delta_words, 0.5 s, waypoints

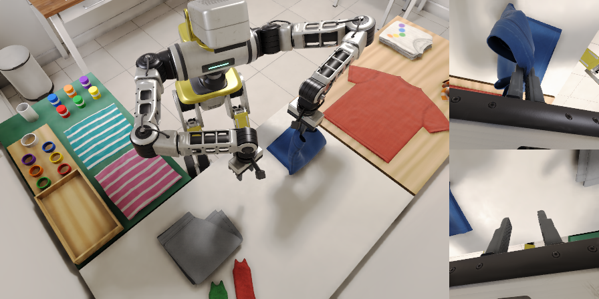R 40 929 459, 0 100 0, -75 0 -67, 44. L 243 887 606, 3 100 1, -69 1 73, 6. Base. Camera 1061, -3 86 51, 100 3 0

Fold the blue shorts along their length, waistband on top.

R right 0 cw 1 L left 31 down 28 away 31 tipleft 2 close 2 B500500500
